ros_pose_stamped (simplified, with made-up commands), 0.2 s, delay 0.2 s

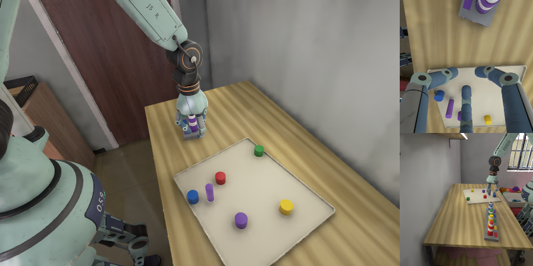R 425 103 126, 0 1 -100, 94 -35 0, 33, tips 0 -24 146, 22 12 147, -21 13 147. Base. Camera 328 -394 551, 16 74 -66, 95 -30 -11
pose: {position: {x: 0.4246, y: 0.1029, z: 0.1260}, orientation: {x: -0.820, y: -0.572, z: -0.004, w: 0.002}}
gripper: {position: 0.0334}
thumb: {thumb_x: 0.0000, thumb_y: -0.0244, thumb_z: 0.1464}
index: {index_x: 0.0216, index_y: 0.0124, index_z: 0.1467}
middle: {middle_x: -0.0214, middle_y: 0.0125, middle_z: 0.1467}
base: {forward: 0.0000, left: 0.0000, turn_left: 0.000}

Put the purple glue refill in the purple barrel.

pose: {position: {x: 0.4107, y: 0.0062, z: 0.1174}, orientation: {x: -0.820, y: -0.572, z: -0.001, w: 0.000}}
gripper: {position: 0.0339}
thumb: {thumb_x: 0.0000, thumb_y: -0.0250, thumb_z: 0.1464}
index: {index_x: 0.0220, index_y: 0.0129, index_z: 0.1468}
middle: {middle_x: -0.0215, middle_y: 0.0130, middle_z: 0.1468}
base: {forward: 0.0001, left: 0.0001, turn_left: 0.000}
